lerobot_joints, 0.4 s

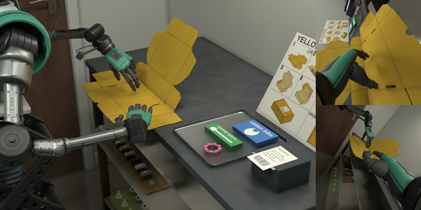R joints -25 43 26 110 113 -69 -81, 354 -302 840, 22 43 -87, 38 79 48, 44, tips 56 83 70, 25 139 103, 4 146 108, -16 140 103, -37 121 88. L joints 45 42 -54 117 47 -62 -23, 473 51 856, 36 12 -93, -26 97 3, 92, tips 15 7 124, 24 -100 125, 6 -100 126, -10 -40 66, -22 -39 60. Torso joints 250. Base. Camera -191 -1657 1679, 37 81 -45, 90 -44 -3
{"right_j1.pos": -25.3, "right_j2.pos": 43.1, "right_j3.pos": 25.8, "right_j4.pos": 109.8, "right_j5.pos": 113.1, "right_j6.pos": -69.2, "right_j7.pos": -81.2, "right_grip.pos": 46, "right_thumb_x.pos": 55.8, "right_thumb_y.pos": 83.3, "right_thumb_z.pos": 70.0, "right_index_x.pos": 25.4, "right_index_y.pos": 138.6, "right_index_z.pos": 102.7, "right_middle_x.pos": 4.1, "right_middle_y.pos": 146.3, "right_middle_z.pos": 108.3, "right_ring_x.pos": -16.3, "right_ring_y.pos": 139.6, "right_ring_z.pos": 103.0, "right_little_x.pos": -36.7, "right_little_y.pos": 121.5, "right_little_z.pos": 87.6, "left_j1.pos": 44.5, "left_j2.pos": 41.6, "left_j3.pos": -53.9, "left_j4.pos": 116.5, "left_j5.pos": 46.9, "left_j6.pos": -61.7, "left_j7.pos": -22.6, "left_grip.pos": 96, "left_thumb_x.pos": 14.7, "left_thumb_y.pos": 6.9, "left_thumb_z.pos": 124.2, "left_index_x.pos": 24.0, "left_index_y.pos": -100.0, "left_index_z.pos": 125.1, "left_middle_x.pos": 6.2, "left_middle_y.pos": -99.9, "left_middle_z.pos": 125.5, "left_ring_x.pos": -9.6, "left_ring_y.pos": -39.8, "left_ring_z.pos": 66.1, "left_little_x.pos": -21.6, "left_little_y.pos": -38.6, "left_little_z.pos": 59.6, "t1.pos": 249.6, "forward.pos": 0.0, "left.pos": 0.0, "turn_left.pos": 0.0}

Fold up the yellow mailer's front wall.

{"right_j1.pos": -35.3, "right_j2.pos": 27.2, "right_j3.pos": 23.8, "right_j4.pos": 106.3, "right_j5.pos": 115.9, "right_j6.pos": -73.3, "right_j7.pos": -102.3, "right_grip.pos": 46, "right_thumb_x.pos": 56.5, "right_thumb_y.pos": 83.3, "right_thumb_z.pos": 70.7, "right_index_x.pos": 25.5, "right_index_y.pos": 138.5, "right_index_z.pos": 102.8, "right_middle_x.pos": 4.0, "right_middle_y.pos": 146.3, "right_middle_z.pos": 108.2, "right_ring_x.pos": -16.2, "right_ring_y.pos": 139.7, "right_ring_z.pos": 103.0, "right_little_x.pos": -36.7, "right_little_y.pos": 121.7, "right_little_z.pos": 87.7, "left_j1.pos": 49.5, "left_j2.pos": 39.2, "left_j3.pos": -53.2, "left_j4.pos": 103.9, "left_j5.pos": 69.3, "left_j6.pos": -63.5, "left_j7.pos": -42.7, "left_grip.pos": 95, "left_thumb_x.pos": 14.7, "left_thumb_y.pos": 6.8, "left_thumb_z.pos": 124.3, "left_index_x.pos": 24.0, "left_index_y.pos": -100.1, "left_index_z.pos": 125.0, "left_middle_x.pos": 6.2, "left_middle_y.pos": -99.8, "left_middle_z.pos": 125.6, "left_ring_x.pos": -9.6, "left_ring_y.pos": -39.8, "left_ring_z.pos": 66.2, "left_little_x.pos": -21.5, "left_little_y.pos": -38.6, "left_little_z.pos": 59.6, "t1.pos": 249.7, "forward.pos": 0.0, "left.pos": 0.0, "turn_left.pos": 0.0}
